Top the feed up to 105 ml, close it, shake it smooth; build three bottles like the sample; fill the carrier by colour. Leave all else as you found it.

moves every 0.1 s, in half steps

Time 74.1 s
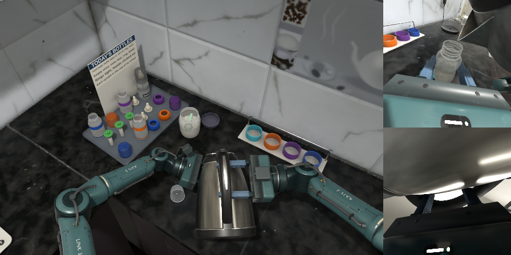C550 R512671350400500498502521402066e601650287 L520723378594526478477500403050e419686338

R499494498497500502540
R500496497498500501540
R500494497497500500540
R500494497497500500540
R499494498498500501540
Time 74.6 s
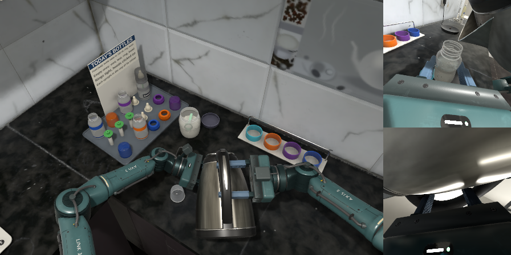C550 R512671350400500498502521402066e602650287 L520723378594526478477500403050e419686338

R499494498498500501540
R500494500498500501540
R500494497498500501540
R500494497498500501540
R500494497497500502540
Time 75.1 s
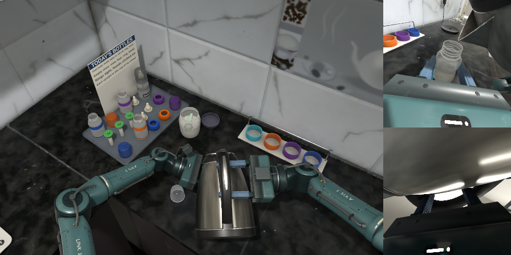C550 R512671350400500498502522402066e602650287 L520723378594526478477500403050e419686338

R500494500497500500540
R499494498497500500540
R499494498498500501540
R500494497498500501540
R502494499498500501540
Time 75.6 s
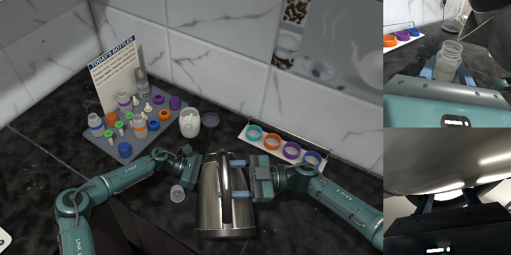C550 R512671350400500498502522402066e602650287 L520723378594526478477500403050e419686338

R500494497497500502540
R499494498497500502540
R499494498497500500540
R499494498497500500540
R500494497498500501540
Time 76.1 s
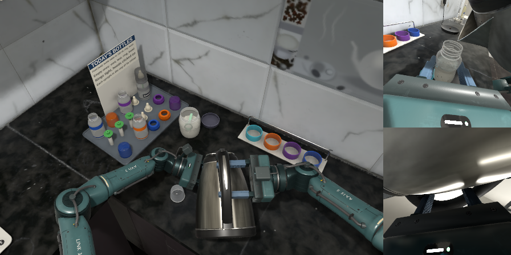C550 R512671350400500498502521402066e602650287 L520723378594526478477500403050e419686338

R500494497498500501540
R499494498498500501540
R499494498498500501540
R499494498498500501540
R500494497497500500540
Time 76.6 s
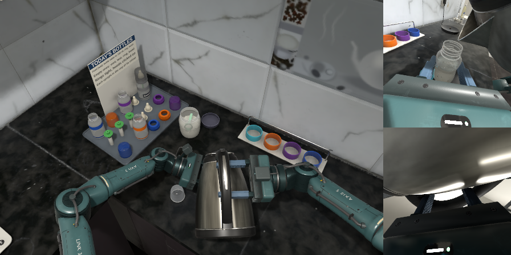C550 R512671350400500498502522402066e602650287 L520723378594526478477500403050e419686338

R500494497497500500540
R500494497498500501540
R500494500497500502540
R500494500497500502540
R499494498498500501540
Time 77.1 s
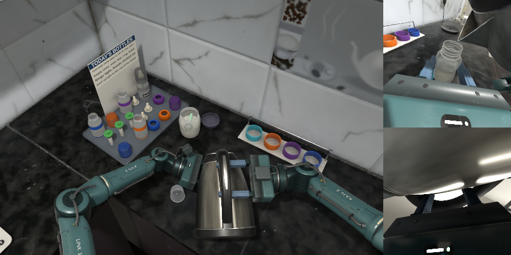C550 R512671350400500498502521402066e602650287 L520723378594526478477500403050e419686338

R500494497498500501540
R500494497497500500540
R500494497497500500540
R499494498498500501540
R499494498498500501540
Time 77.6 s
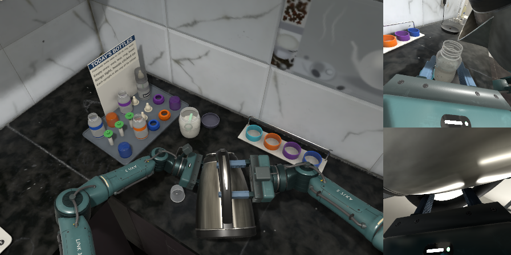C550 R512671350400500498502521402066e602650287 L520723378594526478477500403050e419686338

R499494498498500501540
R500494497498500501540
R500496497497500502540
R499494498497500502540
R499494498497500500540
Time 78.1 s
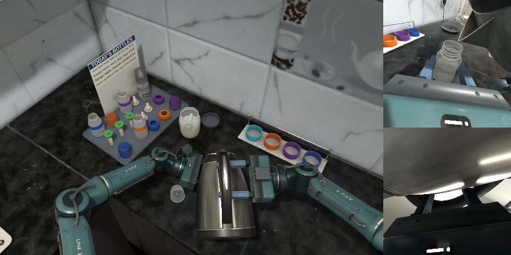C550 R512671350400499498502521402066e602651287 L520723378594526478477500403050e419686338

R499494498497500500540
R502496499498500501540
R502494499498500501540
R500494497498500501540
R499494498498500501540
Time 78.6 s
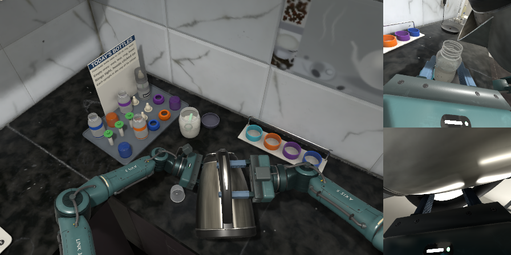C550 R512671350400500498502521402066e602650287 L520723378594526478477500403050e419686338

R499494498498500501540
R499494498497500500540
R500494497497500500540
R500494497497500502540
R500494497497500502540
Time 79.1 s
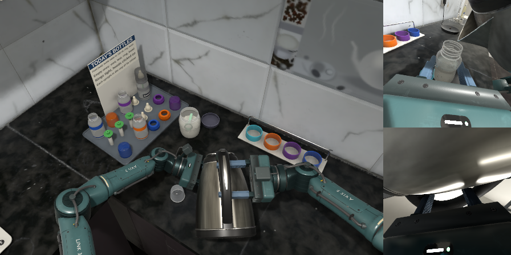C550 R512671350400500498502521402066e602650287 L520723378594526478477500403050e419686338

R499494498498500501540
R499494498498500501540
R499494498498500501540
R500494497497500500540
R500494497497500500540
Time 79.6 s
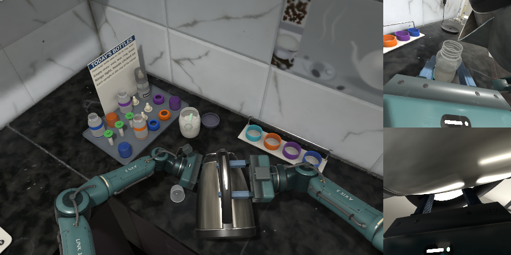C550 R512671350400500498502521402066e602650287 L520723378594526478477500403050e419686338

R499494498498500501540
R500494500498500501540
R500494500498500501540
R500494497498500501540
R500494497497500502540
